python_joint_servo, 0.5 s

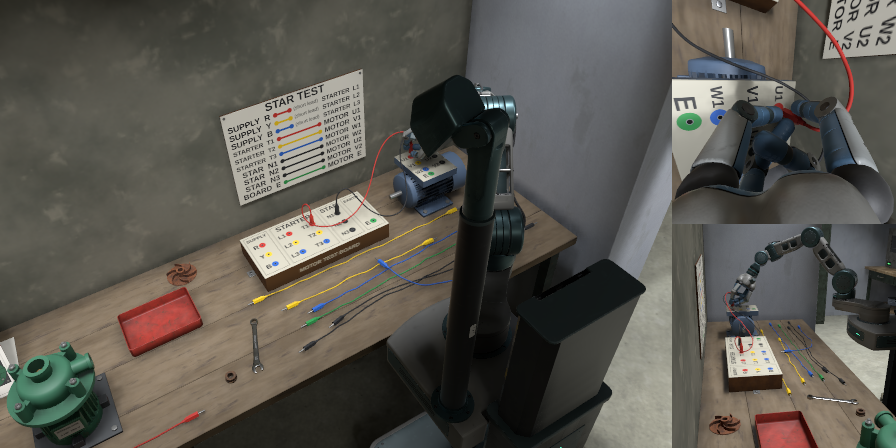R joints 49 -17 34 87 -29 30 28, 698 -278 944, 54 16 -83, 69 -65 32, 0, tips 0 -16 157, 26 0 161, 0 -23 98, 5 0 142. Torso joints 566. Base. Camera -532 624 2006, 67 -32 -67, -49 -87 -7
arm.servo_j([0.847, -0.295, 0.596, 1.525, -0.511, 0.530, 0.488])
arm.gripper.move(0.000)
arm.move_thumb(0.000, -0.016, 0.157)
arm.move_index(0.026, 0.000, 0.161)
arm.move_middle(0.000, -0.023, 0.098)
arm.move_ring(0.005, 0.000, 0.142)
torso.move(0.566)
base.move(0.000, 0.000, 0.000)

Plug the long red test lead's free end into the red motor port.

arm.servo_j([0.845, -0.293, 0.614, 1.523, -0.506, 0.516, 0.479])
arm.move_index(0.012, 0.000, 0.156)
arm.move_middle(0.000, -0.023, 0.099)
arm.move_ring(0.012, 0.000, 0.137)
